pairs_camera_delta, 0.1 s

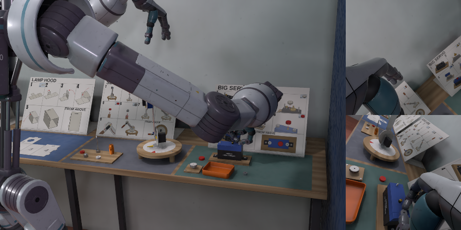R 282 117 1626, 5 95 31, -65 -21 73, 3, tips 25 41 133, 28 72 136, 8 56 80. L -64 -320 1624, 5 95 31, -52 29 -80, 119, tips 21 14 152, 30 -130 154, 6 -130 154. Base. Camera 704, -5 -95 -31

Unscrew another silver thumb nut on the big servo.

R: position x=-2 y=+1 z=+2 rotation rx=-1.8 ry=-26.3 rz=-8.0 grip=-3 thumb thumb_x=+0 thumb_y=+8 thumb_z=-3 index index_x=+2 index_y=-11 index_z=-6 middle middle_x=+0 middle_y=+0 middle_z=+0 | L: position x=+1 y=+0 z=+0 | base forward=+0 left=+0 turn_left=+0.0
